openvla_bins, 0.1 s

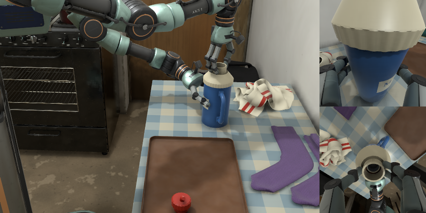R 204 -136 1285, -2 86 50, -73 33 -59, 44, tips 0 -31 145, 12 30 146, -12 31 146. L 201 -30 1350, 69 59 -42, -69 36 -63, 89, tips 0 56 145, 12 -50 147, -12 -50 147. Base. Camera 741, 0 -87 -50

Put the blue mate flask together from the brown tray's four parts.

128 128 128 128 128 128 110 128 126 128 128 130 128 128 130 128 128 128 128 128 128 128 148 128 128 128 128 128 128 128 128 128 128 128 128
